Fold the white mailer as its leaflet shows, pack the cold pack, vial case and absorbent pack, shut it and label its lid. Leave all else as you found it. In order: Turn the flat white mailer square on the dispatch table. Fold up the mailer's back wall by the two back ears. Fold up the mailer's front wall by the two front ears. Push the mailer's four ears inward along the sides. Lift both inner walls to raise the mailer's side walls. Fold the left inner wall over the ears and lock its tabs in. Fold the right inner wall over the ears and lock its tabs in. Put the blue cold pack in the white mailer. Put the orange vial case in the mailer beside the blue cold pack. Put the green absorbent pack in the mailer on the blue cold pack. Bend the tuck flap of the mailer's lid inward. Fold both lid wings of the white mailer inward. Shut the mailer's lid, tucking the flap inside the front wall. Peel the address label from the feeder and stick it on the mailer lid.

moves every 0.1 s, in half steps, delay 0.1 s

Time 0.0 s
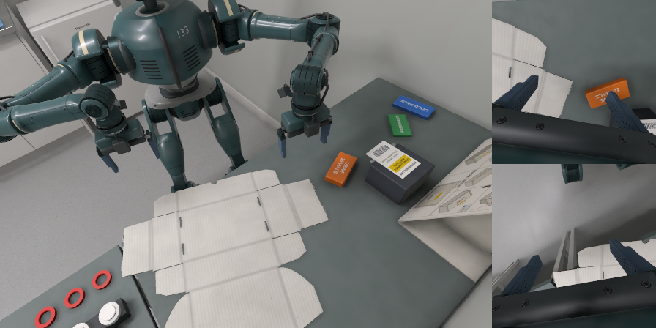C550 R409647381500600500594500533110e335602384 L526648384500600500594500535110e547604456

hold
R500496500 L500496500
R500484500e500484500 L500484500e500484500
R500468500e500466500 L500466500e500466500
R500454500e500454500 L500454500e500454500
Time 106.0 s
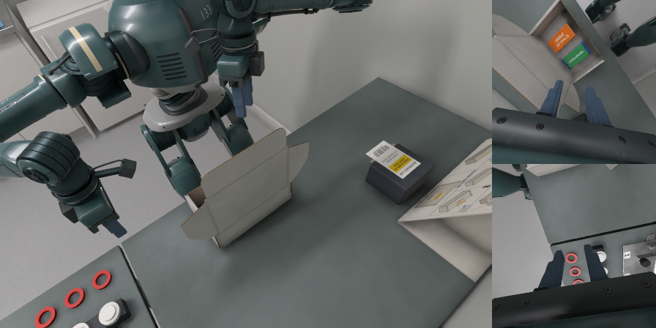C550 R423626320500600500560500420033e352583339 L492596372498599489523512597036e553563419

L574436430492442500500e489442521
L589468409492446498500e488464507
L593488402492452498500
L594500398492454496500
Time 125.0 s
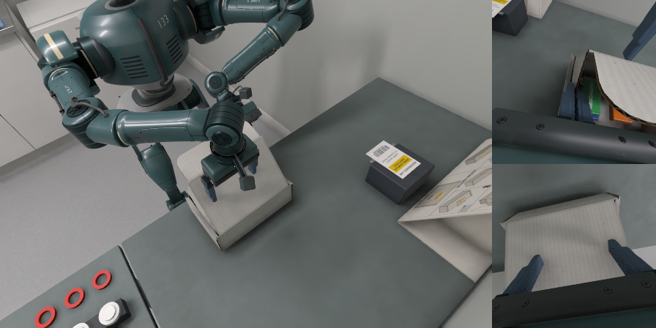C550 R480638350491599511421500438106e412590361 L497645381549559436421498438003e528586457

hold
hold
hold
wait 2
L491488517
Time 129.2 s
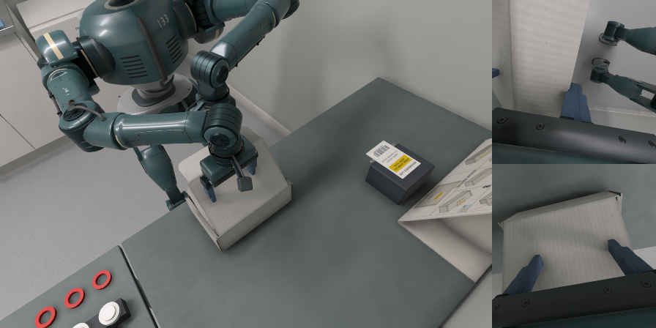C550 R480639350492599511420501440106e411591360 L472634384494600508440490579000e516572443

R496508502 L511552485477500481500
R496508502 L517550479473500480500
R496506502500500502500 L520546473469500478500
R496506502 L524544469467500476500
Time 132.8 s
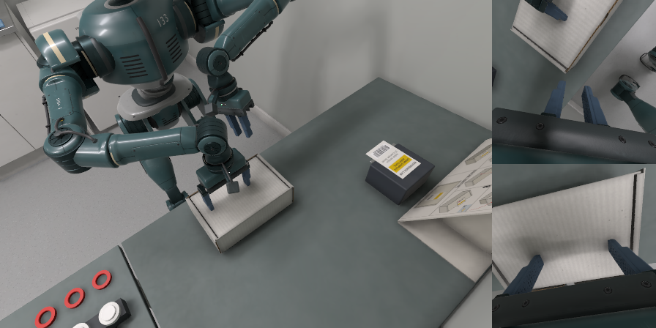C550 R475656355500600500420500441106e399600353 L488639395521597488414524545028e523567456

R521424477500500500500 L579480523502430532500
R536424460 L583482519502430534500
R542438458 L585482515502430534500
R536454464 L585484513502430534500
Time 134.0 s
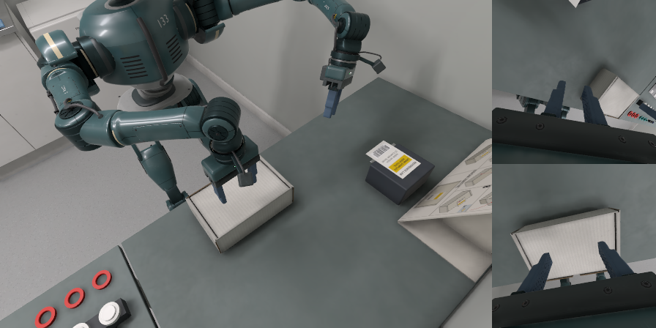C550 R483637345500600500419500441076e410589359 L547636400479589460459455421028e536582493

L614524489471430514500
L610524490471434514500
L592518493477446509500e500512506
L566512496482460507500
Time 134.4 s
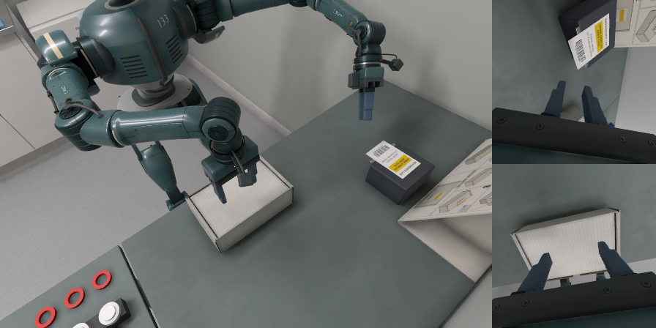C550 R483637345500600500419500441076e410589359 L571641398496576436506436424028e536589499

L534504496490480503500
L510504497496494500500
hold
hold
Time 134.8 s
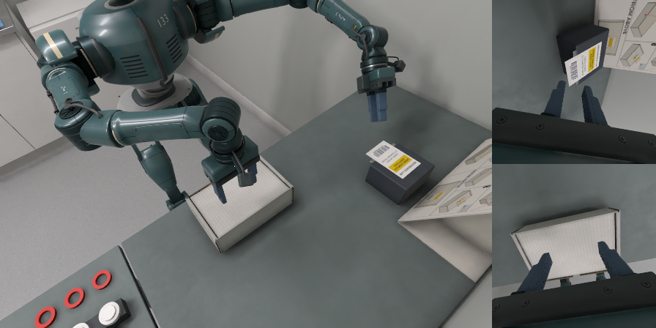C550 R483637345500600500419500441076e410589359 L578642398504572431517432429028e536590499

hold
hold
L500508496488502501503
L502520492474506500500
L501532490464508500500
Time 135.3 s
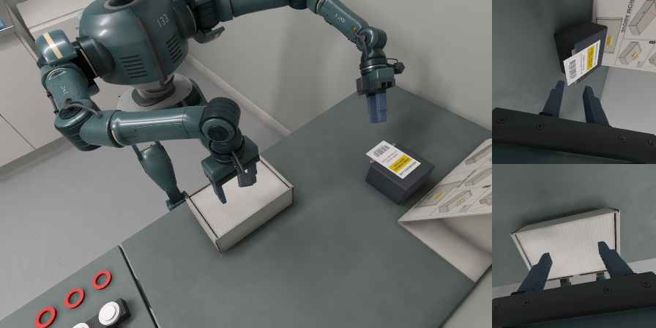C550 R483637345500600500419500441076e410589359 L577643397503568427517427433031e536591500

L501532488456508499500
L503534490454508499500
L506534492454510499495
L501530488456510499500
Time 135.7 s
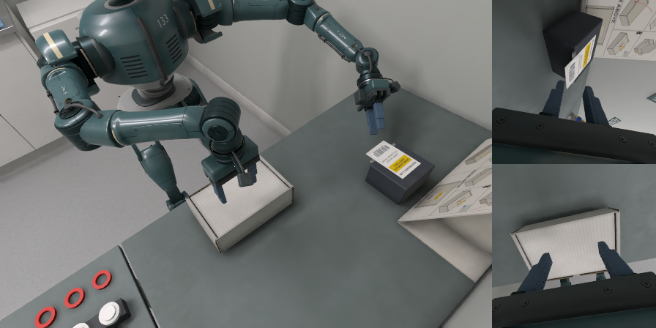C550 R483637345500600500419500441076e410589359 L578650395498542409513410458031e535604502

L501524486462506498500
L499518478474502500500
L498516468484500499500
L498512462492500498500
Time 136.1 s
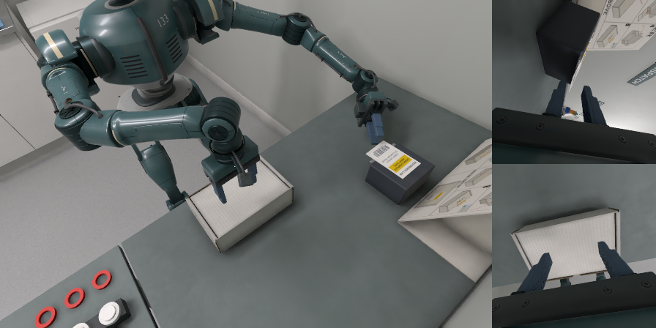C550 R483637345500600500419500441076e410589359 L578655391494518402512403481026e532619497

L498508464494500500474
L499502476
hold
hold
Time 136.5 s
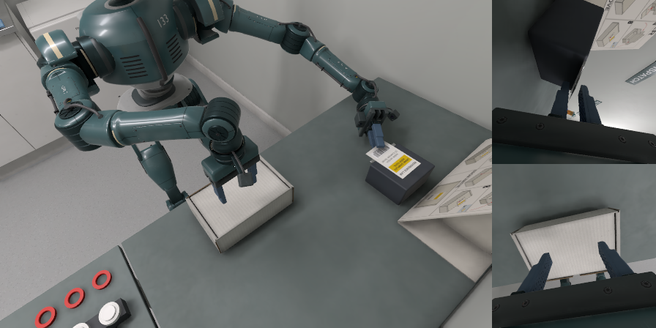C550 R483637345500600500419500441076e410589359 L578656385494514401512402485012e531623489

hold
hold
hold
hold
hold
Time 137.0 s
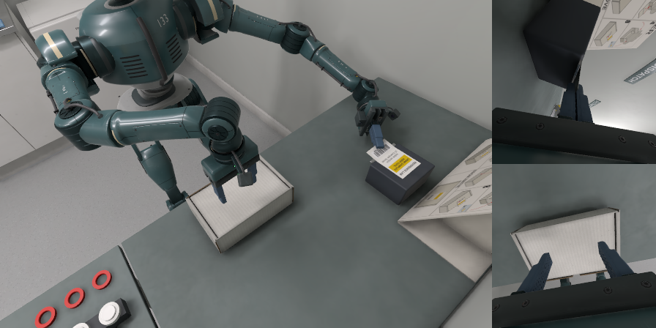C550 R483637345500600500419500441076e410589359 L578655385494513401512402486000e531623489

hold
L494476508
L485444513
L461418514
L434420506
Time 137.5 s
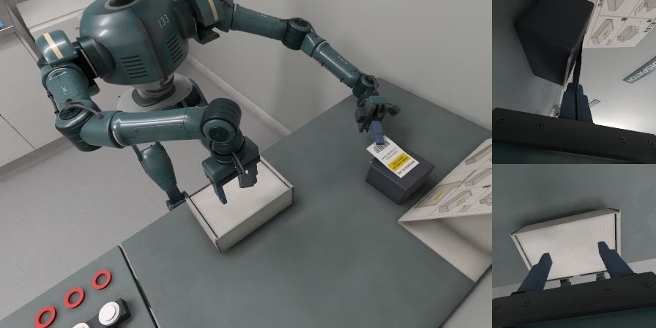C550 R484637345500600500419500441076e410589359 L577650386495514401512402485000e532620494

L405450487
L384480471500502500500
L374498463
L374500463
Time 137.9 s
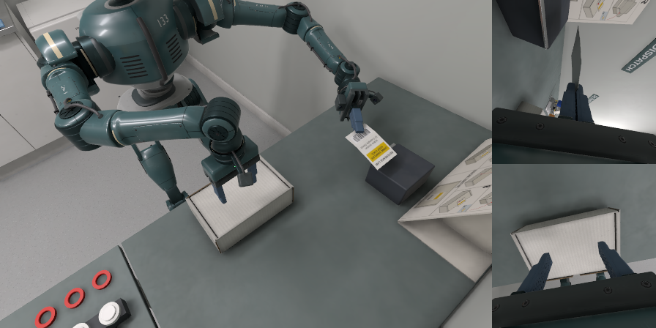C550 R483637345500600500419500441076e410589359 L558639384495515401512402484000e532614506

L374500463498502500500
L374500463
L374500463500504500500
L376500463
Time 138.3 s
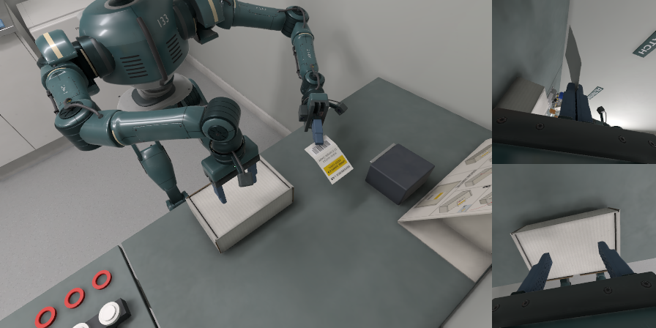C550 R483637345500600500419500441076e410589359 L531639376494514401512402485000e532618504

L378498463
L376500463
L376500465
L376500465500502500500
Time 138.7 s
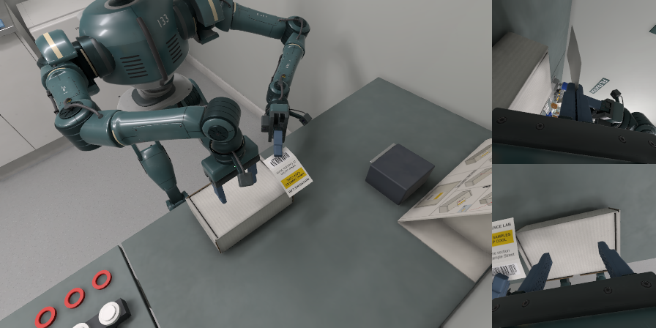C550 R483637345500600500419500441076e410589359 L504639368492515401511402484000e531622494

L386500467
L398500470
L425502478
L451500487
